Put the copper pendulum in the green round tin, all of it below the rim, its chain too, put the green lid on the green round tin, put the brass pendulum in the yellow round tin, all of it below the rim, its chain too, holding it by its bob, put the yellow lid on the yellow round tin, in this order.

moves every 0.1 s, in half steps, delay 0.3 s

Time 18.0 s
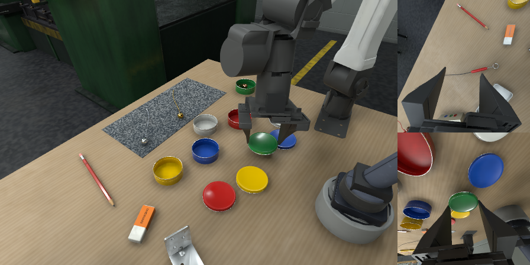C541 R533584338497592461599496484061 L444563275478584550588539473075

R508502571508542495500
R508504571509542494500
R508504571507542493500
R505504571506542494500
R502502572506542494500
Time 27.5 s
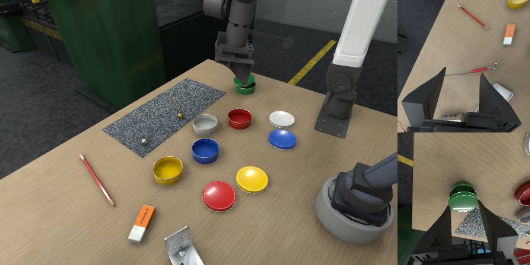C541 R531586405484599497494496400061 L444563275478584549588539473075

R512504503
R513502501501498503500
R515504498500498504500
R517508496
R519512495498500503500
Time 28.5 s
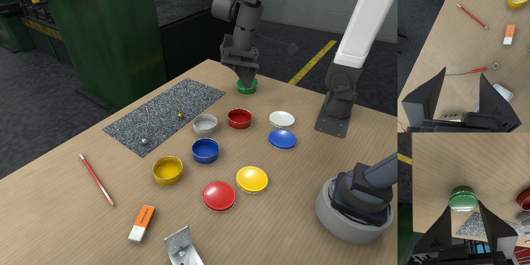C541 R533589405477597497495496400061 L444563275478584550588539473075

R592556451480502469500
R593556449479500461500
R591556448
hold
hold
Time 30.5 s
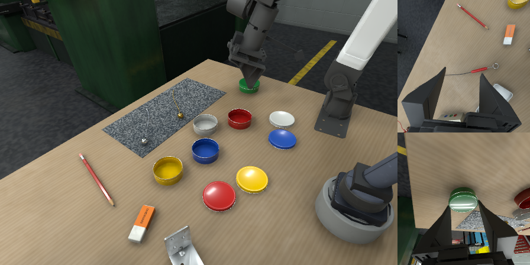C541 R534588405463593498495496400061 L444563275478584549588539473075

R499502502500498504500
R503514502499498502500
R502520501
R501518498499498502514
hold
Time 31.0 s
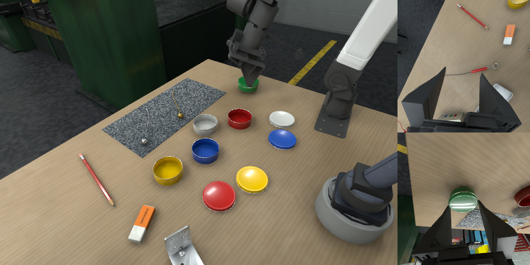C541 R534588405462593498495496400061 L444563275478584549588539473075

R502510497
R501508498
hold
hold
R500480500500502500500
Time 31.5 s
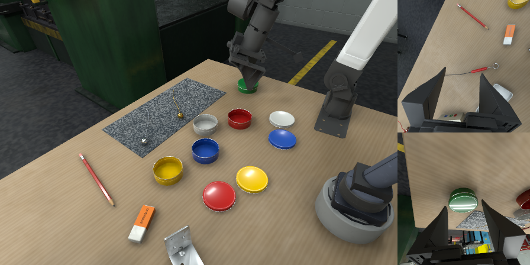C541 R534589406461592498496496400075 L444563275478584549588539473075

R494454499502506501496
R474442489501518503500
R449446476502530504493
R432466462502536504500
R425484458501538506496
R423496457501540503500
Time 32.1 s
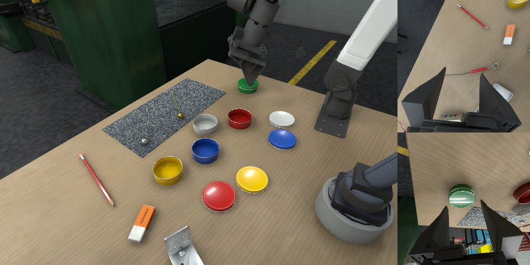C541 R533584404462593499490496401071 L444563275478584549588539473075

R426498456502542501495
R430498454502542501500
R433500452502542501496
R432500451503540499500
R430500450503540499495
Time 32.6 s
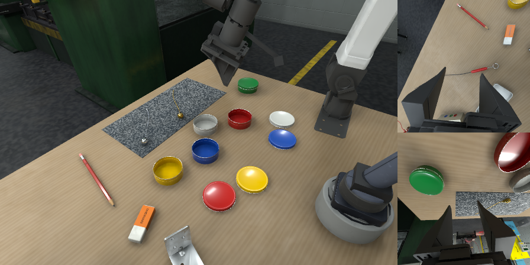C541 R517581394463592512459495409057 L443563275478584549588539473075

R431498452503542499500
R434498455503542499496
R434500455504542498500
R439504455504540498500
R450510462504534498500
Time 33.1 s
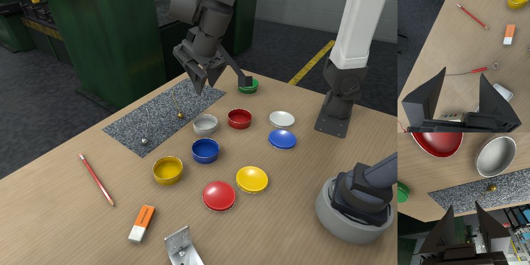C541 R500581381468592525430495428048 L444563275478584550588539473075

R467516473504528498500
R482514487
R491508495502508497497
R498504499502502497497
hold
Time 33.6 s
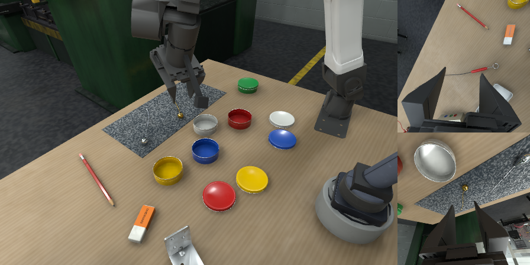C541 R487581372477591534412496453044 L443563275478584549588539473075

hold
R500504500
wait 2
R500514500
R502526501
R502540501
R504552500501500498496
R504554500
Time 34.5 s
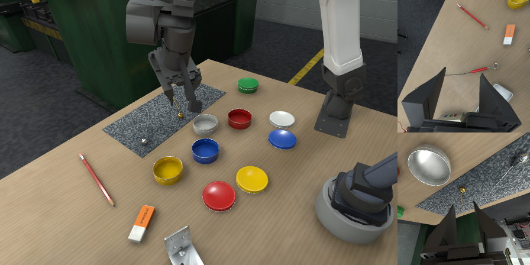C541 R486582371479591535411497455041 L444563275478584549588539473075

R504550498
R503542499
R503536499
R503526499
hold
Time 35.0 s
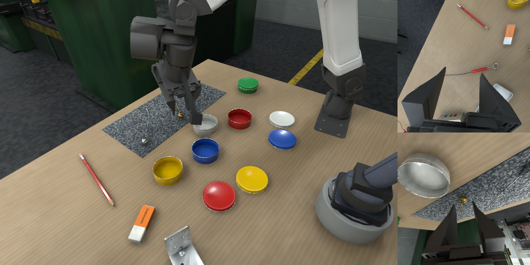C541 R486590371478591535411496455037 L444563275478584549588539473075

hold
R503514499502500497463
hold
hold
hold
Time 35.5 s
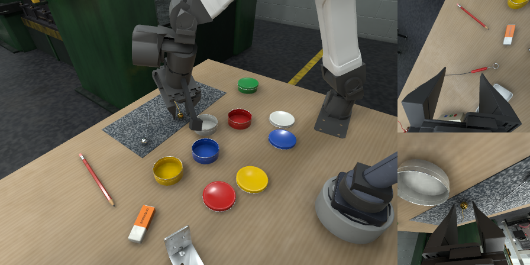C541 R486593371478591535411496455037 L444563275478584549588539473075

hold
hold
hold
hold
R499488494500494500500
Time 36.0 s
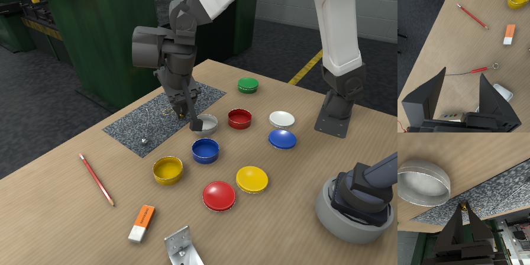C541 R486594371479591535411497455014 L444563275478584549588539473075

R496462491498488503500
R497434486498478503500
R494406482499470506500
R490386482498462511500
R491378480498458511500
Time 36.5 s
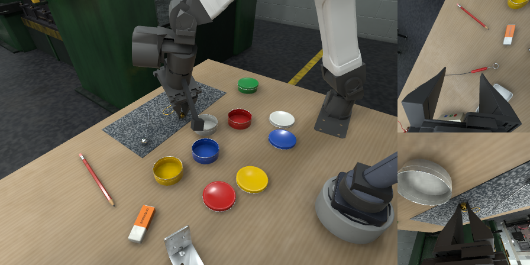C541 R487593371479591535412498452014 L444563275478584549588539473075

R494380475499456509500
R498388468499456506500
R502404463500456504500
R503418457500456504500
R505436449498456503500
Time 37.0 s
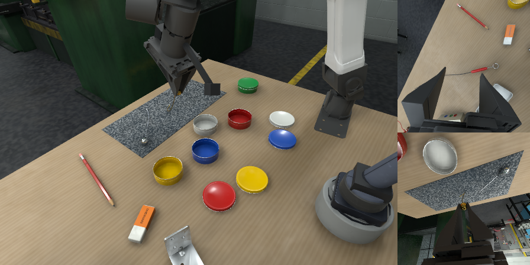C541 R486571368467591527430496429014 L443563275478584549588539473075

R504450441498456503500
R501466434499456506500
R496480427499454506500
R498488423497456505500
R498488419497456505500
